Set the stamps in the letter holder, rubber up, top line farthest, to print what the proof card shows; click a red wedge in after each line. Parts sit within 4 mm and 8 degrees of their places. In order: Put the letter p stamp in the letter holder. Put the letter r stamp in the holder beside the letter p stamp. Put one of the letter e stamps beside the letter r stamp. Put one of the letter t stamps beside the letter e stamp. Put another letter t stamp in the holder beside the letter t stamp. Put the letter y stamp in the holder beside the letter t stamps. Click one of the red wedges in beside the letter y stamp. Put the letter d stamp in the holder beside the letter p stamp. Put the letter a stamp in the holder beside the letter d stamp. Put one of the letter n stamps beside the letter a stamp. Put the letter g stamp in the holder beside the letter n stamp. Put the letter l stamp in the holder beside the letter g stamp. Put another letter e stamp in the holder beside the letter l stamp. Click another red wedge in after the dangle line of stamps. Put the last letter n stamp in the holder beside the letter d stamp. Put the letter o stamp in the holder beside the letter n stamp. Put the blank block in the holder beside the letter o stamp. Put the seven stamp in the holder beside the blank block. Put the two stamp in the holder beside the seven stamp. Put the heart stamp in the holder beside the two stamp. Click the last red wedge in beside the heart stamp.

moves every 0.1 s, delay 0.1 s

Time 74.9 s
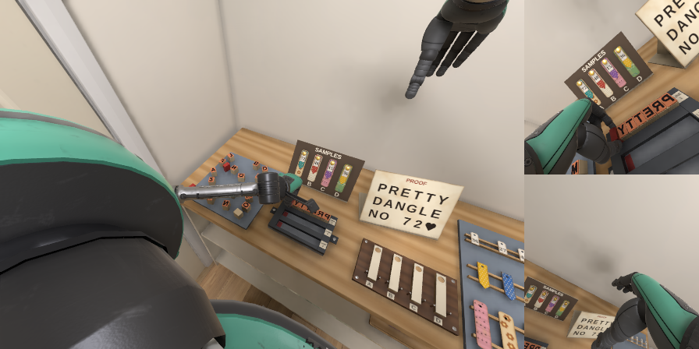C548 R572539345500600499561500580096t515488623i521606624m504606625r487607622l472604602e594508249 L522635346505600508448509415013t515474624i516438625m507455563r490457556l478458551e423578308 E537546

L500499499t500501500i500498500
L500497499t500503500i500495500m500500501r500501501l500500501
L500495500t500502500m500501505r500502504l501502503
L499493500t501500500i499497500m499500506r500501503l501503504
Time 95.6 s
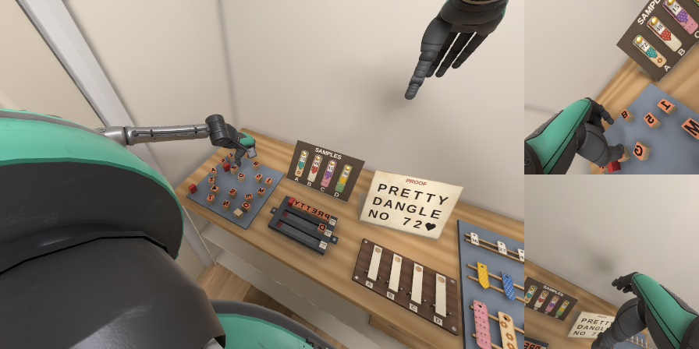C548 R572540345500600499561500580096t515488623i521606624m504606625r487607622l472604602e594508249 L480624384483598509448499415025t515481625i515425626m506456574r490460566l478461559e408548315 E537546

L449501502501453503500
L452504499501458503500
L457507497500464503500
L468509497499473503500
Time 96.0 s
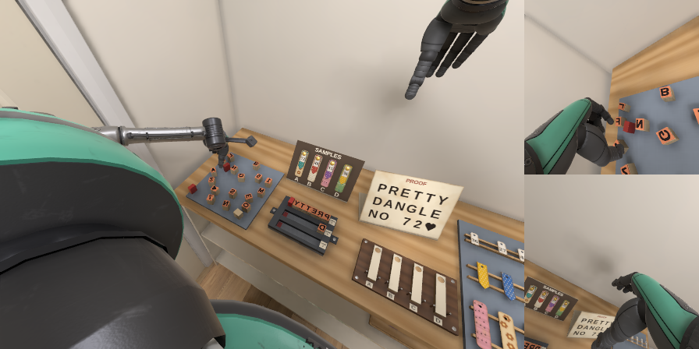C548 R572540345500600499561500580096t515488623i521606624m504606625r487607622l472604602e594508249 L459625384478598499508500400025t515481625i515425626m506456574r490460566l478461559e406546314 E537546

L481512497499483502500
L491511498499492501500
L496508499
L499505499
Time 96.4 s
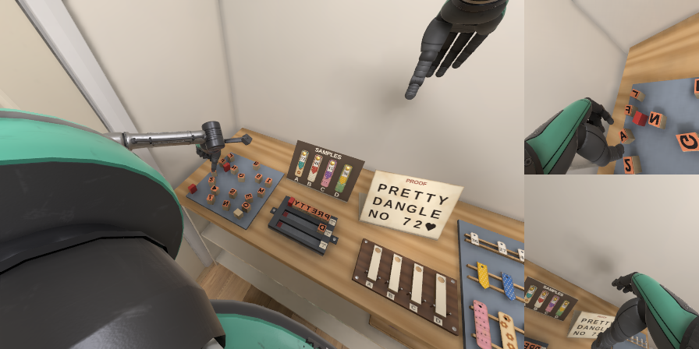C548 R572540345500600499561500580096t515488623i521606624m504606625r487607622l472604602e594508249 L452629383477597493529500404025t515481625i515425626m506456574r490460566l478461559e407550313 E537546

hold
hold
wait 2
L500504500t500495500i500505500
L500508499500499500500
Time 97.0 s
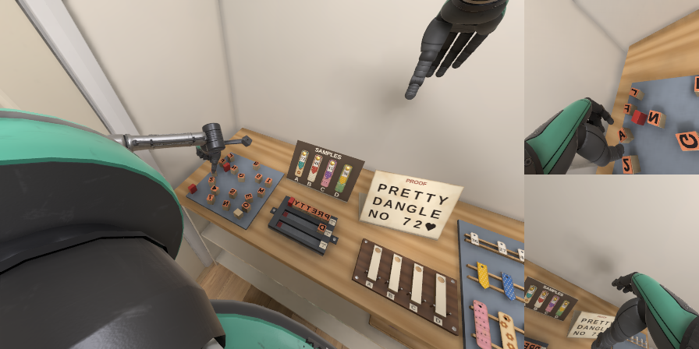C548 R572540345500600499561500580096t515488623i521606624m504606625r487607622l472604602e594508249 L452630383477597493529500404025t515480625i515425626m506456574r490460566l478461559e407551313 E537546

L500510499t500495500i500505500
L500510500t500495500i500506500
L500509500t500495500
L500507499t500495500i500506500
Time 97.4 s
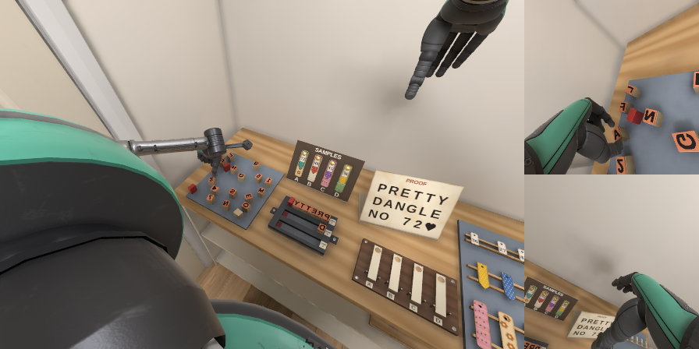C548 R572540345500600499561500580096t515488623i521606624m504606625r487607622l472604602e594508249 L452634383477597493530500404014t516474625i515433626m506456574r490460566l478461559e408554312 E537546

L499505500t499495500i500506500
L500503500t500499499i500502499
Lt501494498i501507498m500500499r500500499
Lt502488496i502512496m500500497r500500497l501500497
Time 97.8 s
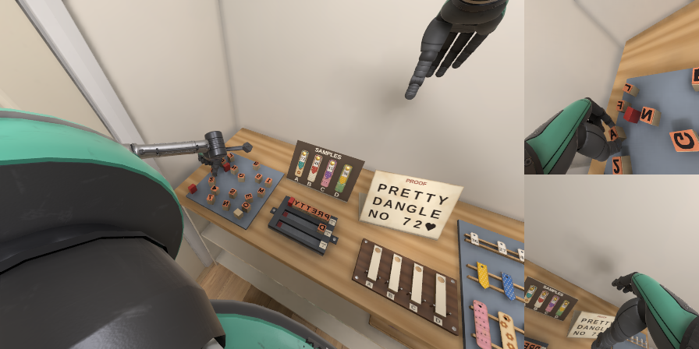C548 R572540345500600499561500580096t515488623i521606624m504606625r487607622l472604602e594508249 L452636383477597493530500404011t515472625i515436626m507456574r490460566l478461559e409556312 E537546

L500500500t501485496i502514496
L500499500m500500497r500500497
L500497500m500500497r500500497l501499498
L500493500m500500497l501499498
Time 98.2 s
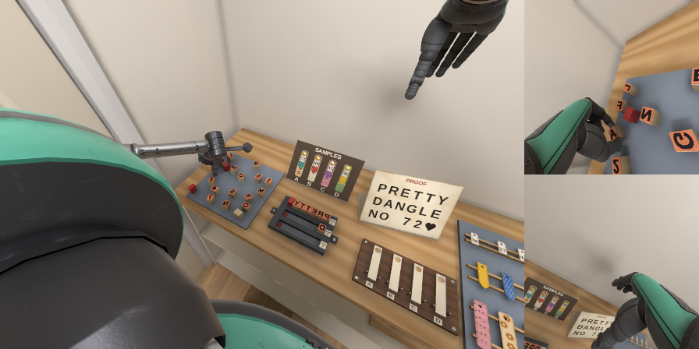C548 R572540345500600499561500580096t515488623i521606624m504606625r487607622l472604602e594508249 L452636383477597493530500404009t515470624i515436625m507456570r490460562l479461556e409556312 E537546

L500485499m500500497r500500497l500499498
L500477499
L502476498m500500497r500499497l500500498
L506478496499502501500
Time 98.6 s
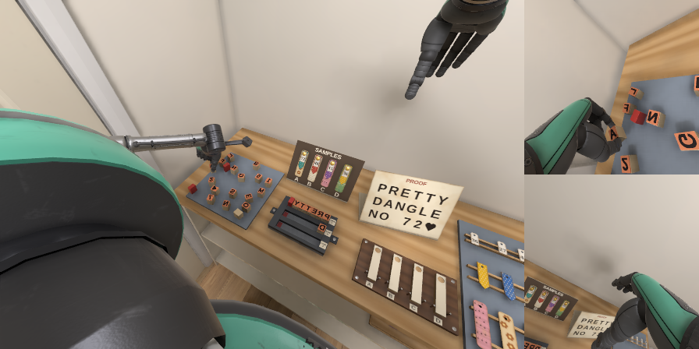C548 R572540345500600499561500580096t515488623i521606624m504606625r487607622l472604602e594508249 L452629383477597493530500404009t515470624i515436625m507456567r490460559l479460554e407552313 E537546

L515485489499505501500m500500497r500499498l500499498
L527493482499507501500
L538498475498510501500
L547499469497513501500m500499499r500499499l500499499
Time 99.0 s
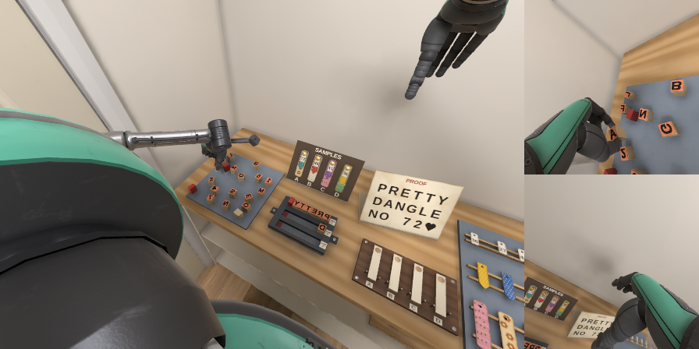C548 R572540345500600499561500580096t515488623i521606624m504606625r487607622l472604602e594508249 L460624377475597494522499402009t515470624i515436625m507456564r490459557l478459552e407550313 E537546

L550500466497515501500
L551500466497515501500
L551500466497515501500t502486496r499498499
L551500466496515501500e526527504
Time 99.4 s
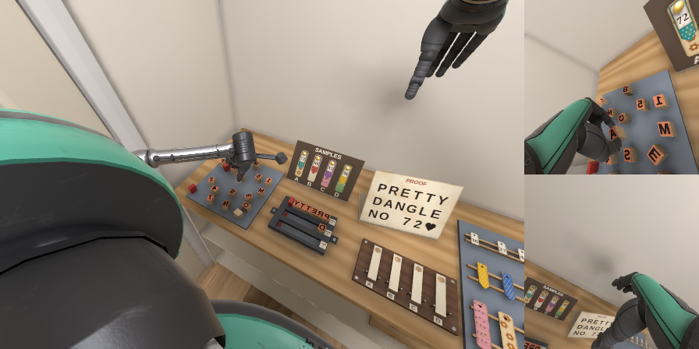C548 R572540345500600499561500580096t515488623i521606624m504606625r487607622l472604602e594508249 L485624361472596495497494400010t515470624i515436625m507455563r490458556l478458551e416565314 E537546

L551500466496515500500
L551500466496515500500
L551500466496515500500
L551500466497515500500
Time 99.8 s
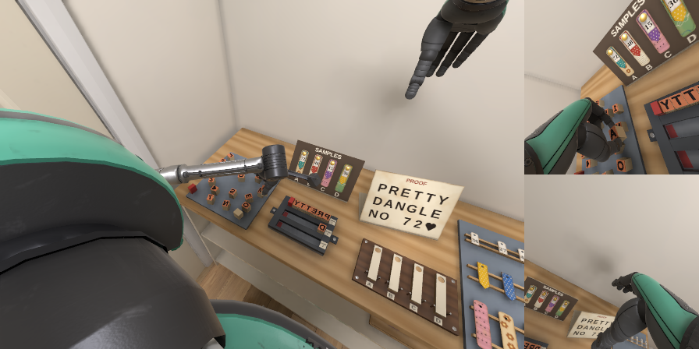C548 R572539345500600499561500580096t515488623i521606624m504606625r487607622l472604602e594508249 L504624348470595496478489403010t516470624i515436625m507455563r489457555l478458551e425573314 E537546

L551501465497515499500
L551502466496514499500e539516500
L546504469496513500500e538512500
L540508473497511500500
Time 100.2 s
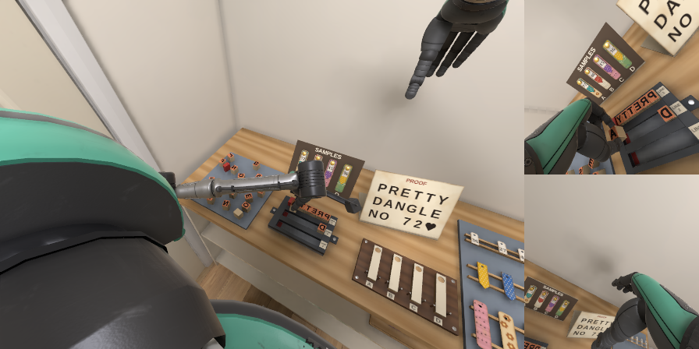C548 R572539345500600499561500580096t515488623i521606624m504606625r487607622l472604602e594508249 L526624334470595498458485411010t516470624i515436625m507455563r489457555l478458551e442582314 E537546

L529511481498507499500
L519512488499504499500
L509511494
L504509497
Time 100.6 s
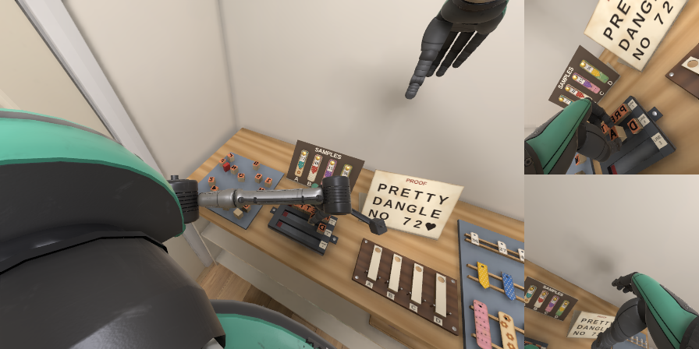C548 R572539345500600499561500580096t515488623i521606624m504606625r487607622l472604602e594508249 L537629326470595498449482416010t516470624i515436625m507455563r489457555l478458551e453586313 E537546

hold
L500502500
hold
hold
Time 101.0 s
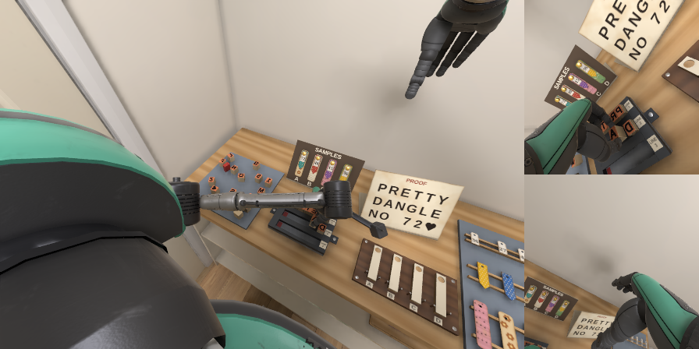C548 R572539345500600499561500580096t515488623i521606624m504606625r487607622l472604602e594508249 L538631326470595498449483416010t516470624i515436625m507455563r489457555l478458551e454587312 E537546

hold
L500500499499501499500
L500502498499501498500
L500504498
L500505498500501499500
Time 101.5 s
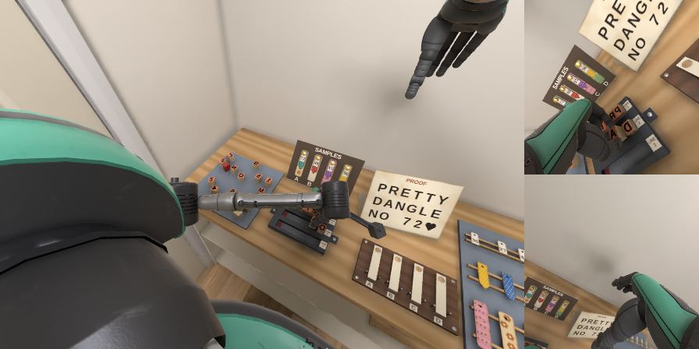C548 R572539345500600499561500580096t515488623i521606624m504606625r487607622l472604602e594508249 L538632325472596498448483416010t516470624i515436625m507455563r489457555l478458551e453587312 E537546

L501505499
L502504501501500500500
L502503500503500499500
L501502498505500497500
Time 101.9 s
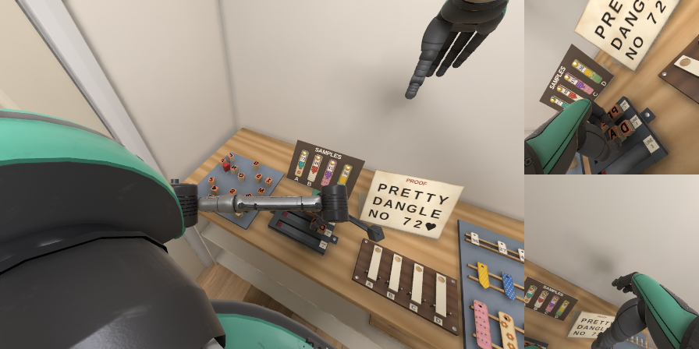C548 R572539345500600499561500580096t515488623i521606624m504606625r487607622l472604602e594508249 L538634325472596499448484416010t516470624i515437625m507455563r489457555l478458551e453587311 E537546

L500503496507500495500
L499505495508500494500
L499505496508500495500
L499503497505500497500
